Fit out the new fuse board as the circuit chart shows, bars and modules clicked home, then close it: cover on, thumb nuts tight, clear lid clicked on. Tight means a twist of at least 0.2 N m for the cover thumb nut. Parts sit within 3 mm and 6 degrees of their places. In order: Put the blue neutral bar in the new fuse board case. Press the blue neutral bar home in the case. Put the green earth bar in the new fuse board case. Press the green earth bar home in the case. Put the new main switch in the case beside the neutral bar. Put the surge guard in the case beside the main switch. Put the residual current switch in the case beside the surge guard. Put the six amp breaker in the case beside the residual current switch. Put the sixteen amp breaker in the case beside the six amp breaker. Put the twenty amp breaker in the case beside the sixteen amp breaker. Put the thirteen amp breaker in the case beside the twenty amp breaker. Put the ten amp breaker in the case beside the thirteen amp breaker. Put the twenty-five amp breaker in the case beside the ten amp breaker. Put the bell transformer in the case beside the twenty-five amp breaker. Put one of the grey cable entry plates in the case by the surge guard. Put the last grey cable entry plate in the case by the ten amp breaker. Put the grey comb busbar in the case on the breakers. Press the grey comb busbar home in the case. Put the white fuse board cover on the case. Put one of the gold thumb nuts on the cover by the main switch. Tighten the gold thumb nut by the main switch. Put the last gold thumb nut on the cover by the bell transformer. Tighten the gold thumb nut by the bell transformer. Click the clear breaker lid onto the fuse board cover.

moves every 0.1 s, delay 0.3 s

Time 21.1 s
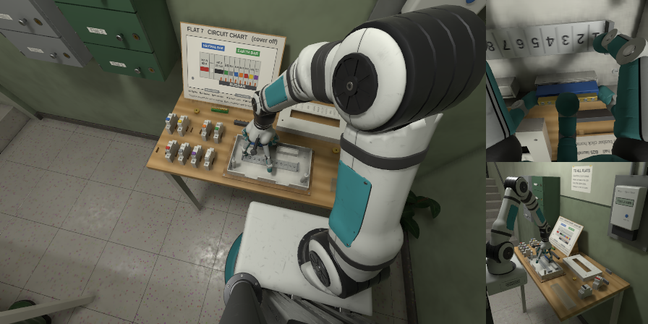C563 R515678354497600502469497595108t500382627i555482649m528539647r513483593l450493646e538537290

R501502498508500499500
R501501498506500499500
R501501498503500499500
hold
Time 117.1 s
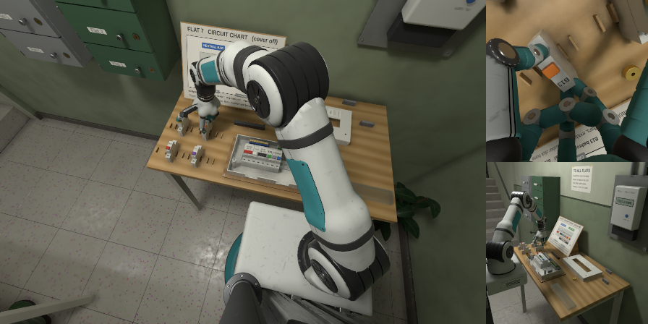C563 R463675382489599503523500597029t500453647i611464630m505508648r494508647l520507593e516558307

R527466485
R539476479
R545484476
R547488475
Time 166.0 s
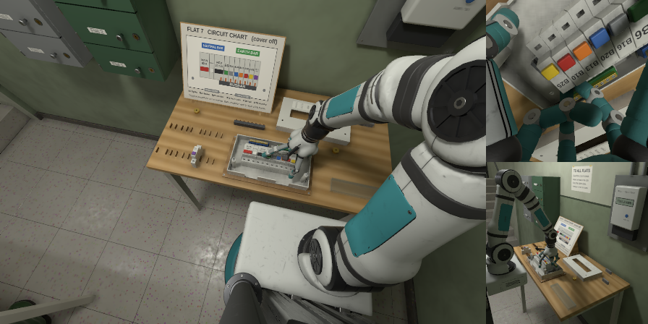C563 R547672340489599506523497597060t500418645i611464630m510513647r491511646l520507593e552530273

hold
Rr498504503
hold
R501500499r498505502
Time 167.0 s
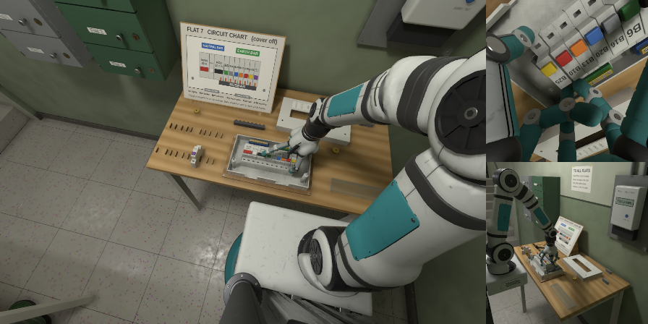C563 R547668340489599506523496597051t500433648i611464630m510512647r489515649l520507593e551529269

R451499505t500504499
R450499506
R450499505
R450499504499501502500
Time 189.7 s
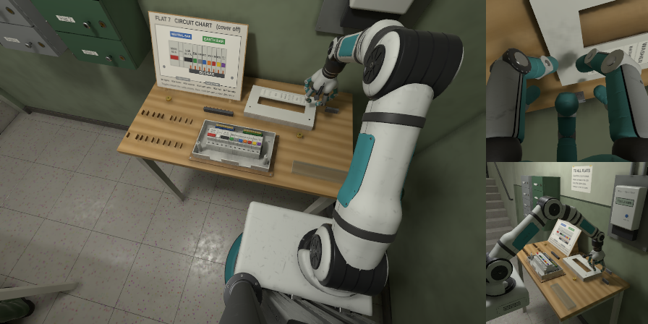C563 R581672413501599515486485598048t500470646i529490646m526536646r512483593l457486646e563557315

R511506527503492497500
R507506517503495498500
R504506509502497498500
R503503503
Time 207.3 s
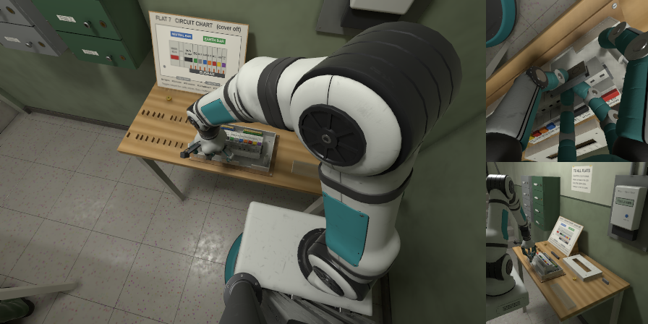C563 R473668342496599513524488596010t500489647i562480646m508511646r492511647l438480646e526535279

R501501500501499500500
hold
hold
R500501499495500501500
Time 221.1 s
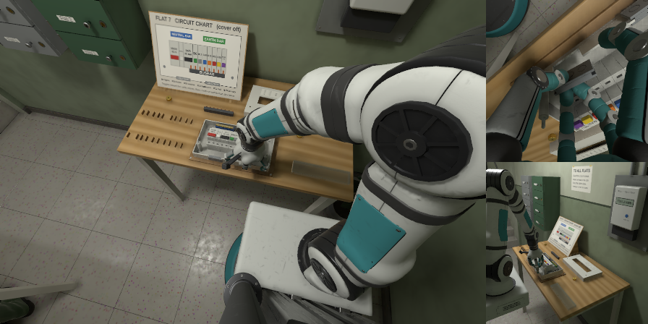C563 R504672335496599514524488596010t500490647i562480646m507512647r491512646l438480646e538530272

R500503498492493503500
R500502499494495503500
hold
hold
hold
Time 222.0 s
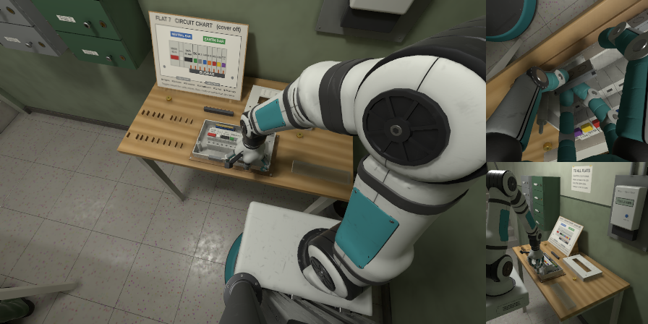C563 R503673335492600506517496598010t500490647i562480646m507512647r491512646l438480646e538531275

R503500499500500499500
R501501499
R500502499499500498500
R500501500499500497500
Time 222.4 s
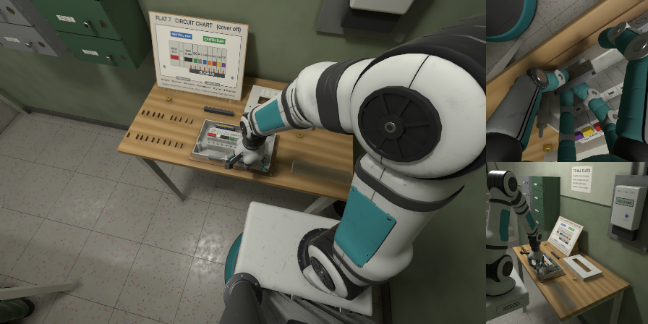C563 R504675335492600506517496598010t500490647i562480646m507512647r491512646l438480646e538531276

R499501500500500497500
R500500499
hold
hold
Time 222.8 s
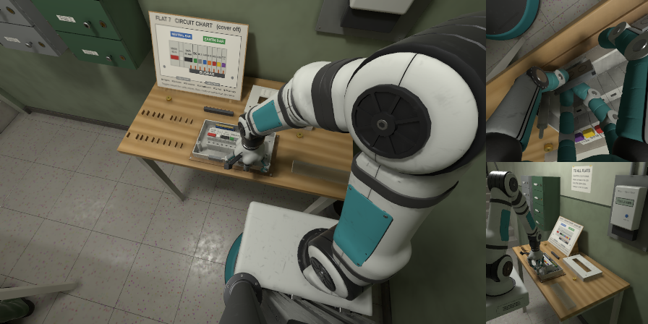C563 R504675335496600505517496598010t500490647i562480646m507513647r491512646l438480646e536532277

hold
R500501500
R500503500499500499500
R500504499499500498500
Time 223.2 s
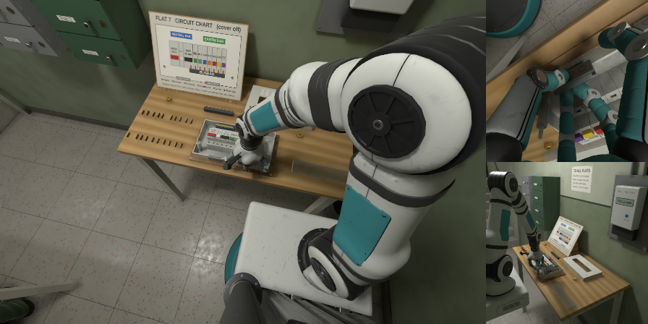C563 R504676335497600505517496598010t500490647i562480646m507513647r491512646l438480646e536532277

R500505499
R500505499500500499500
R501505499
R501504499
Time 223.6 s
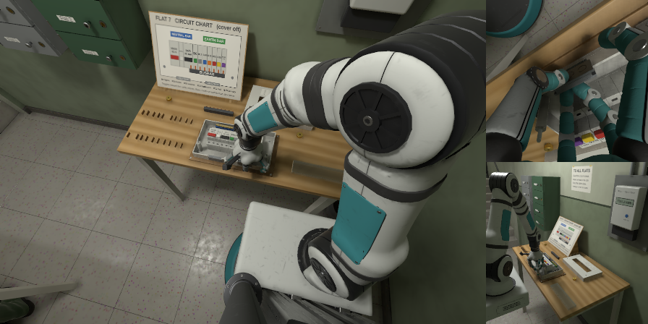C563 R503677335499600504517496598010t500490647i562480646m507513647r491512646l438480646e535533279

R501503499
R501503499
R501503499
hold
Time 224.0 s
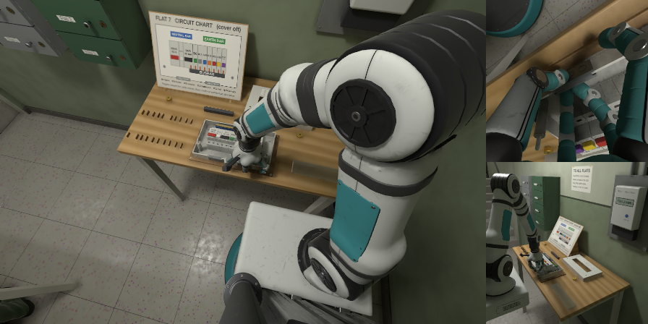C563 R503680335500600504517496598010t500490647i562480646m507513647r491512646l438480646e533534281

hold
Rt500487498m504506500r496506500
Rm506508500r494508500
Rt500487498
Rt500493500m504504500r497504500
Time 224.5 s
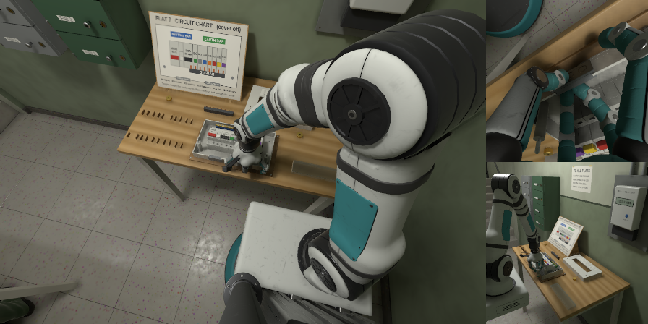C563 R503680335500600504517496598010t500490647i562480646m507513647r491512646l438480646e533534282

Rt500500502m500499500r500500501
Rt500503502m499497500r503498501
Rm498497500r505495501
Rr503497500
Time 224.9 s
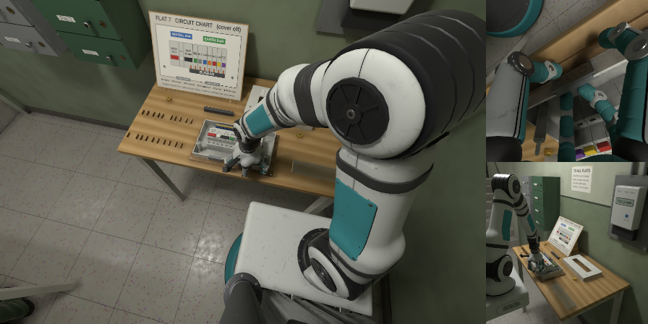C563 R503681334500600504517496598030t500476644i562480646m512520646r486517646l438480646e533534282

Rm500499500r501500500
Rr499502499
Rr498502500
Rm501500500
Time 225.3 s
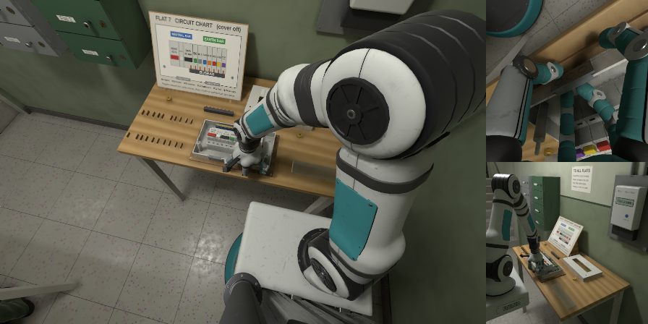C563 R503681335500600504517496598023t500479646i562480646m511517646r490514647l438480646e533534282

R500497499
R501488499
R501478500
R504469504
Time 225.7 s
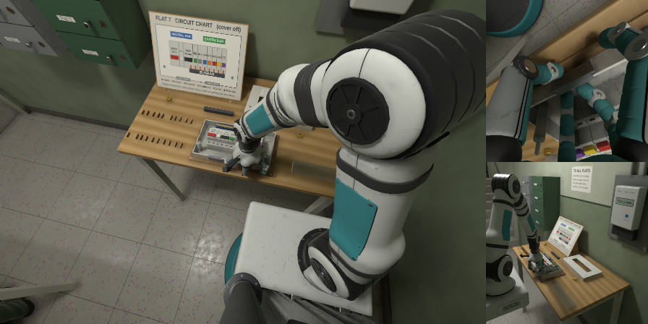C563 R503681335500600504517496598024t500479646i562480646m511516646r488516647l438480646e533534282

R507464510
R513465520
R519469530
R522474536
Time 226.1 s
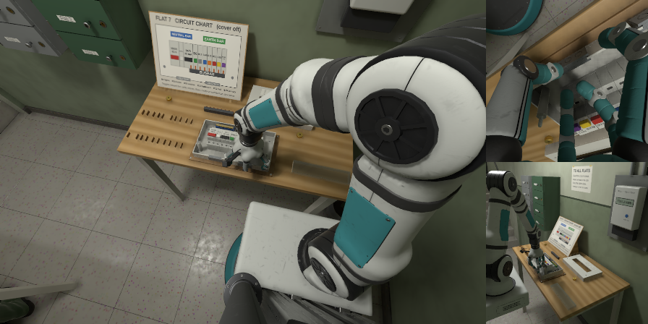C563 R504670336499600504517496598025t500479646i562480646m512517646r488516647l438480646e537532276

R523478538
R524480538
R524482537
R520491531
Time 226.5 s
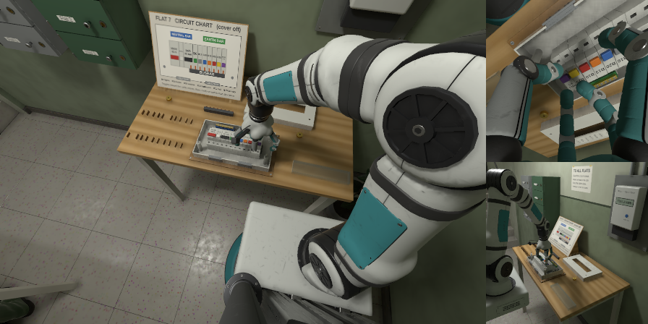C563 R512657350499600504517497598025t500479646i562480646m512517646r488516647l438480646e542530273

R514502522
R508508511
R503510503
hold
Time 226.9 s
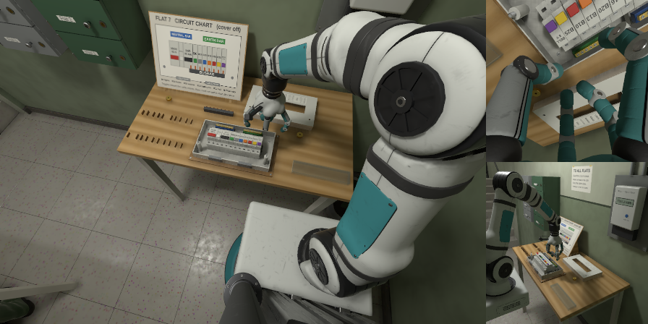C563 R521652365499600503517497598025t500479646i562480646m512517646r488516647l438480646e543532280

hold
hold
hold
R501500499t500481500i506498502m506508499r508489496l493498501
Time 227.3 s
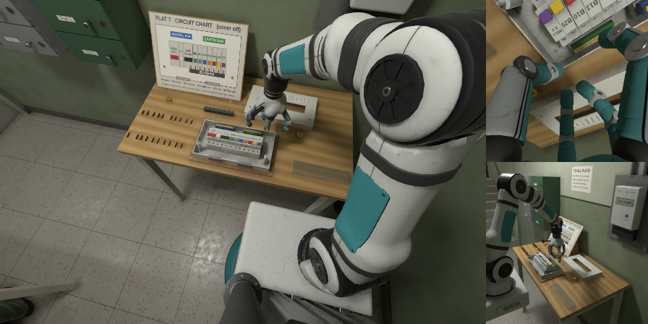C563 R523656366499600503517497598025t500479646i562480646m512517646r488516647l438480646e543534284

Rt500473504i519494497m509512503r512484489
Rt500465505i521493496m513518506r511485489l493498501
Rt500464501i521493494m513518505r511485487l493498501
Rt500464497i521493492m513518503r510487486l493498501
Rt500464492i518494492m514519501r509488485l493498500
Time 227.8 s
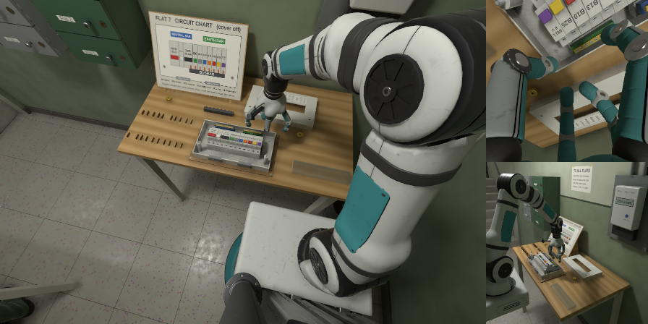C563 R523656367499600504517496598033t500464648i568478647m516522646r494508643l434478647e543534284

Rt500465488i515495493m514519500r508489484l492497500
Rt500471487i511496495m514519498r506491485l492497499
Rt500478488i509497495m514519496r504494487l493498499
Rt500485491i508497495m512516495r503496490
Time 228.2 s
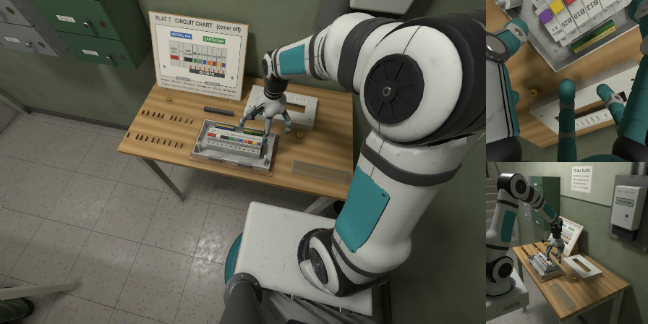C563 R523656367499600504517496598081t500419647i594469639m532544652r506491627l425476648e543534284

Rt500489492i507498495r501498491
Rt500490492r501499492
Rt500493493r500500493
Rr500500493 B500505500
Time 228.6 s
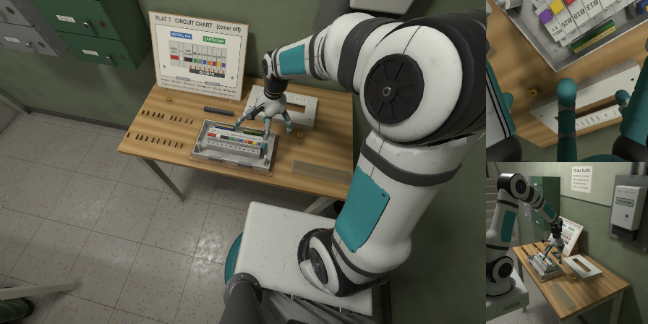C563 R523656367499600504517496598128t500387633i607465633m548566649r512483610l417473647e543534284

Rt500498498r500501493 B499514500
Rr500501493 B498524500
Rr499501494 B497533501
B496540501
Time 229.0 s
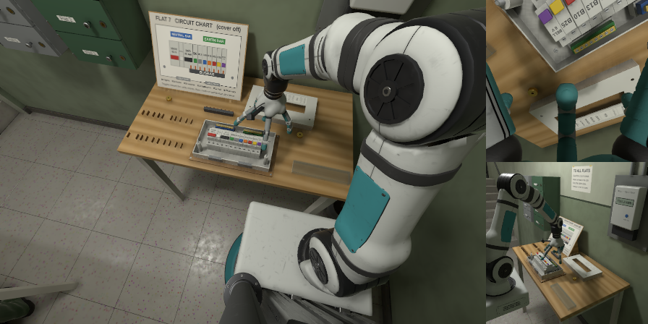C563 R522656367499600504517496598137t500380627i612464629m552571647r513482601l416473647e542534284

R499499499 B495546501
B495551501
B495554501
B495555501
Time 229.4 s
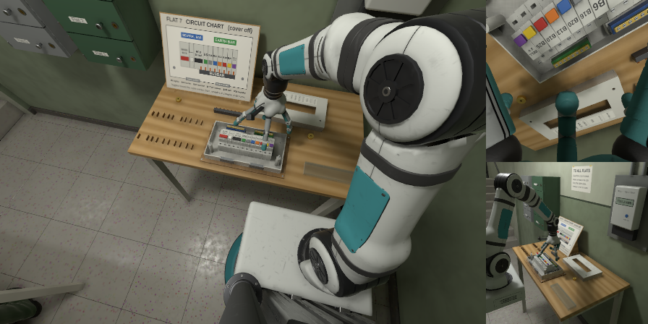C563 R522656367499600504517496598139t500377624i612464629m552571647r512483593l416473647e542534284

B495555501
B495552501
B496547501
B496542501
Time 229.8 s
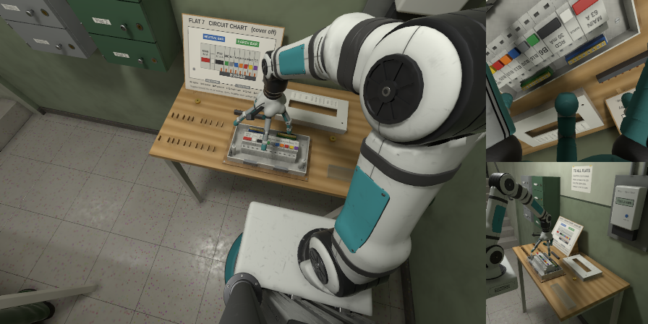C563 R522656367500600504517496598138t500377624i612464629m552571647r512483593l416473647e543534284

B497535501
B498526500
B499517500
hold
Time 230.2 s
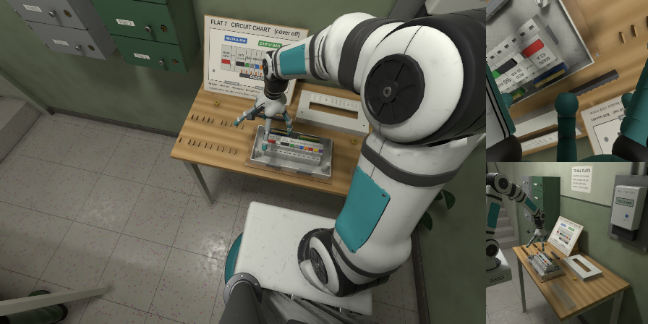C563 R523656366500600504517496598139t500377624i612464629m552571647r512483593l416473647e543533283

hold
hold
hold
hold
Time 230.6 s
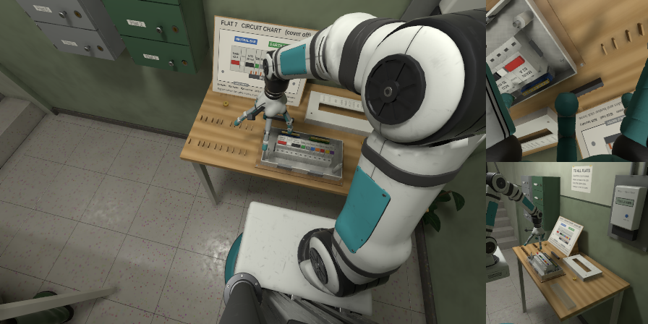C563 R523656366500600504517496598139t500377624i612464629m552571647r512483593l416473647e544533283

hold
hold
hold
R503502503499498501500
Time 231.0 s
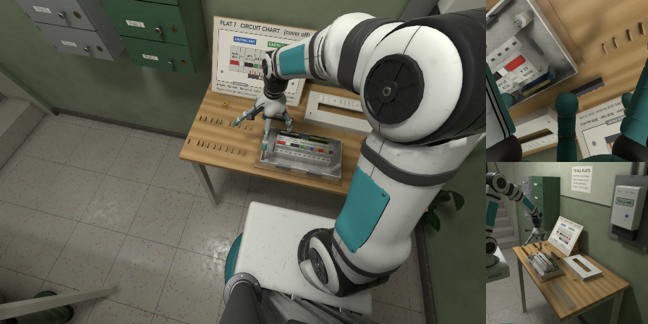C563 R522656367500600504517496598139t500377624i612464629m552571647r512483593l416473647e543534284

R506506507498495502500
R509510511497492503500
R511512514496490503500
R511513516495489503500
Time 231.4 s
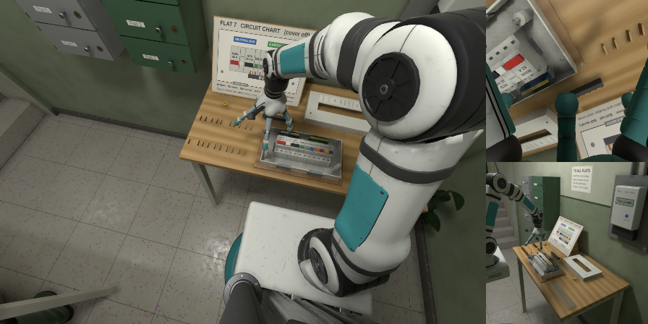C563 R523657368498600503515498599139t500377624i612464629m552571647r512483593l416473647e543534285

R512514517495489503500
R513514517495489503500
R513514518495488503500
R512515518495488502500
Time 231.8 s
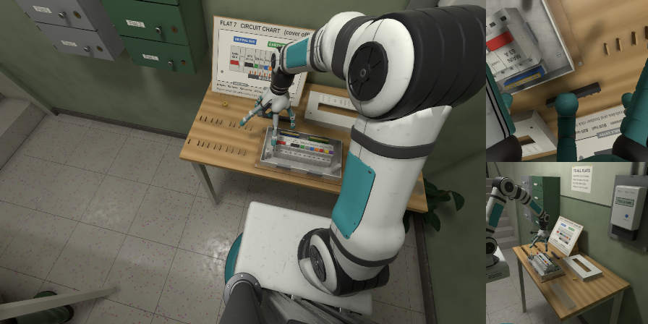C563 R527662374494600495499505600139t500377624i612464629m552571647r512483593l416473647e544539294

R512515517495488502500
R512514517494488502500
R512514517494489502500
R510512515496491501500
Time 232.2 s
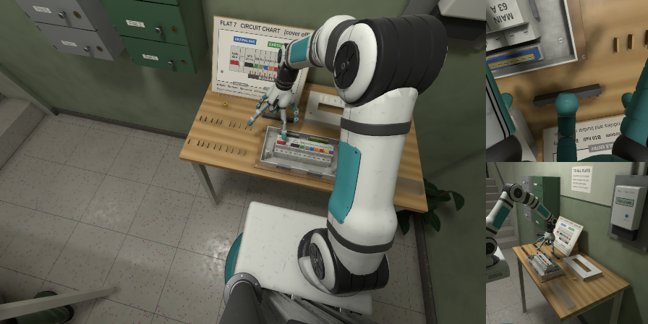C563 R533669382492599485481513597139t500376624i612464629m552571647r512483593l416473647e545547307

R508509511497493500500
R506505507498495500500
R504504504498496501500
hold
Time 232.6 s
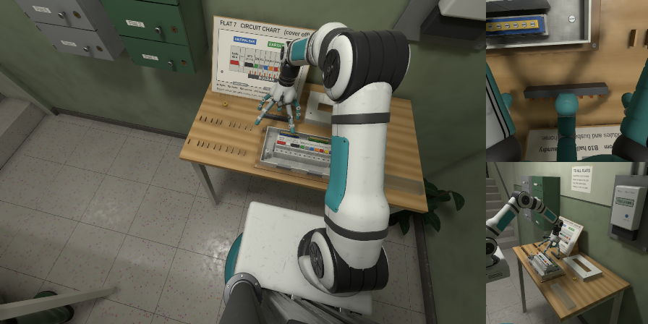C563 R537675389493597476466520592139t500376624i612464629m552571647r512483593l416473647e547558317

hold
R500498499
hold
hold
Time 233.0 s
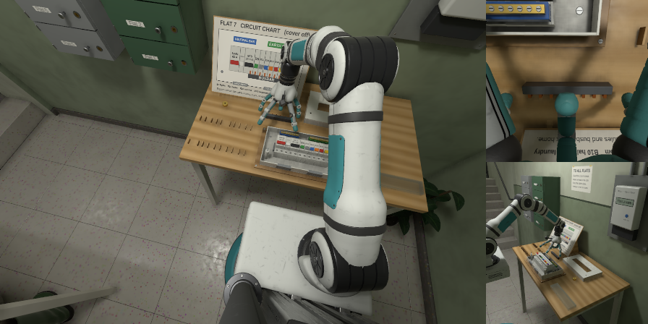C563 R538677391493596473461522589139t500376624i612464629m552571647r512483593l416473647e547562321

hold
R501504499
R501509499
R500512499
R500513499501500499500
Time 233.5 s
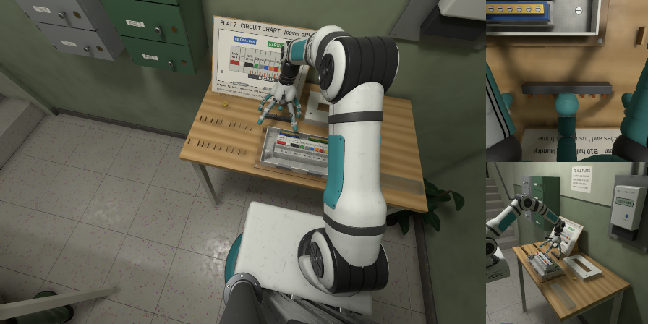C563 R538677391493596473461522590139t500376624i612464629m552571647r512483593l416473647e547562321

R500511499
R501507498500500500500
R501503499
hold
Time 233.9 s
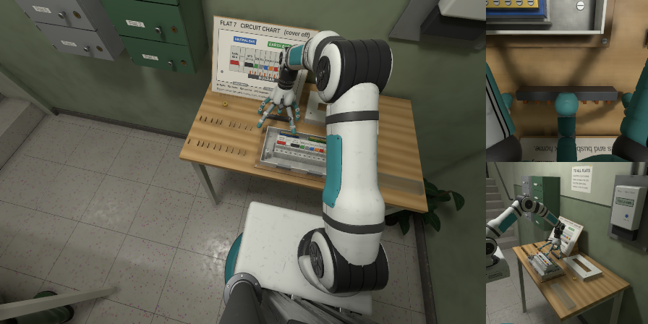C563 R538683391494596473462522590139t500376624i612464629m552571647r512483593l416473647e547565323

R501499499
hold
Rt500505505m498498499l503501499
Rt500499500
Rt500499499m498497500l504501500
Rt500498498m496495500l506502500
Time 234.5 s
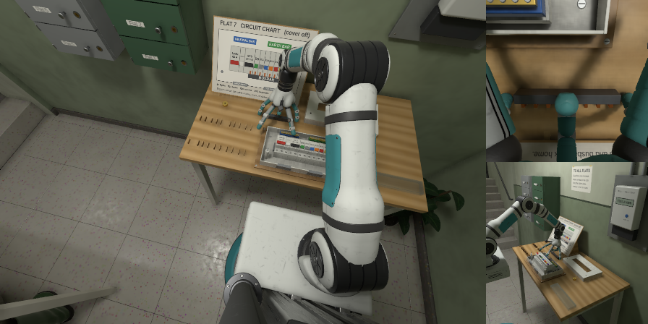C563 R538684391494596473461522590139t500376624i612464629m552571647r512483593l416473647e547566323

Rt500501500m496494500l507502500
Rt500501500m496494500l507502500
Rt500499499m495494500l507502500
Rm493492500l509503500
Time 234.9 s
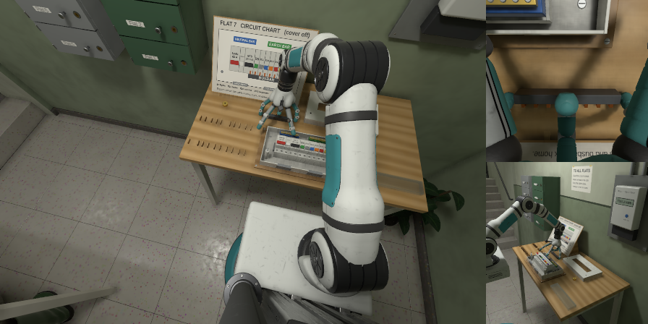C563 R538684391494596473461522590134t500376624i612464629m548566647r512483593l423475647e547566323

Rm491491501l511505501
Rm489488501l514507501
Rt500501501m486487502l516510502
Rm485486503l518512503
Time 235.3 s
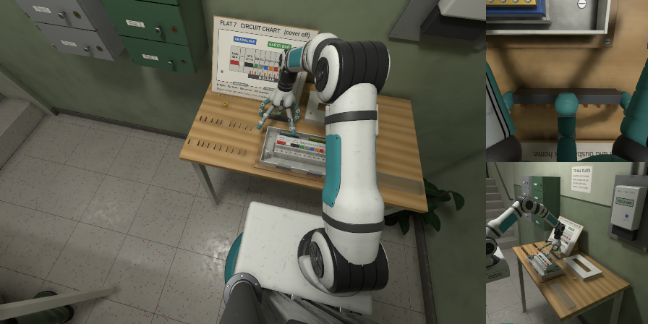C563 R538684391494596473461522590133t500376624i612464629m547564645r512483593l425474645e547566323

hold
R501497499
R501487498
R502476495
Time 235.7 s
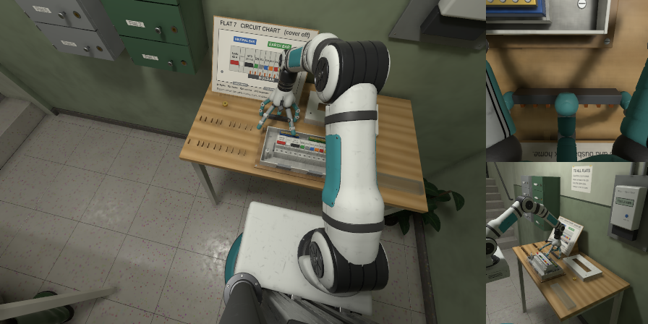C563 R538684391494596473461522590132t500377624i612464629m547563645r512483593l425475646e547566323

R506470485
R511469473
R516473462
R520479455
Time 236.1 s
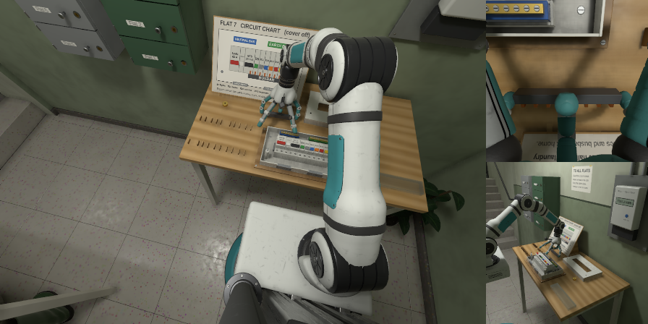C563 R539678389494596474462522590132t500377624i612464629m547563646r512483593l425475646e547563321

R521482452
R521482451
R521483451
R521483451
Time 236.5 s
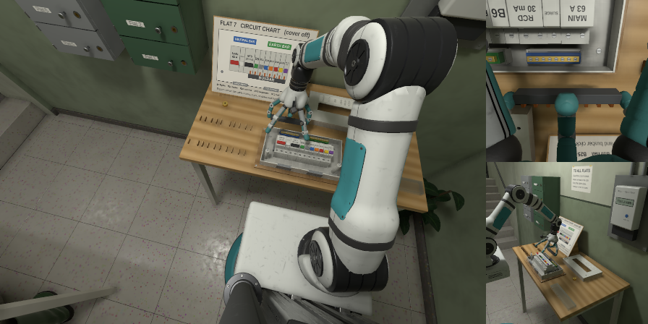C563 R546667373493596474462522590132t500377624i612464629m547563646r512483593l425475646e550548308

R521483451
R521484451
R521491452
R520501456
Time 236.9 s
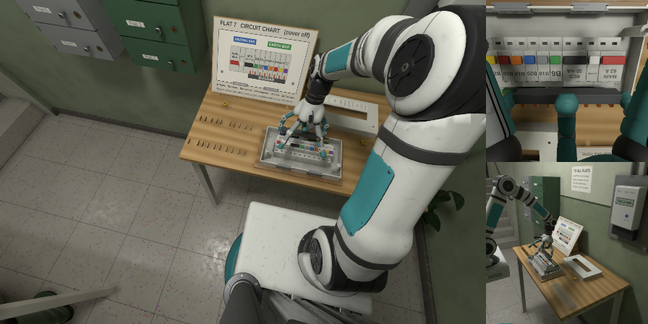C563 R554660351493596474461521590132t500377624i612464629m547563646r512483593l425475646e553537291

R513514470
R506524486
R503523496
R501516499
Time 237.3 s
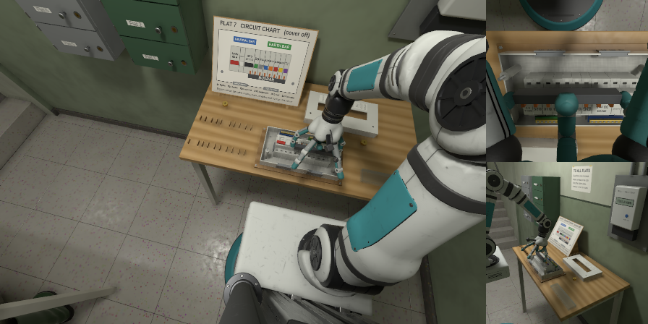C563 R562659332493596474461522590132t500377624i612464629m547563646r512483593l425475646e554530275

R500507499
hold
hold
R501503499502500499500
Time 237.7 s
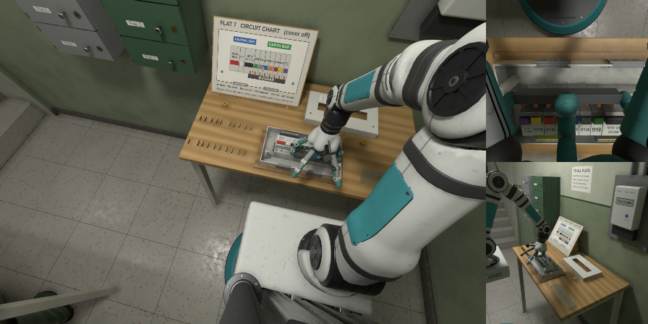C563 R563668330493596473461523589132t500377624i612464629m547563646r512483593l425475646e556532279

R500506499503501499500
R500504498
hold
hold
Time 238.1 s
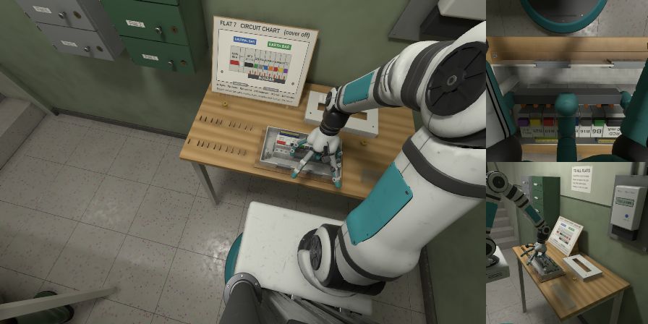C563 R563669330494597475462521590132t500377624i612464629m547563646r512483593l425475646e556532280

hold
R500500499
R500501500
R501502500
R501503499
R501502499
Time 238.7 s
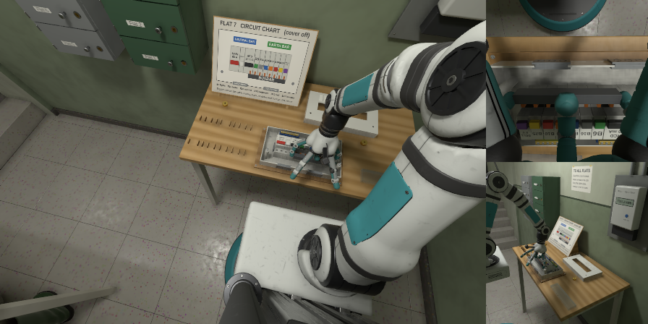C563 R563670330494597476462521590132t500377624i612464629m547563646r512483593l425475646e556532280

hold
hold
hold
R500500499
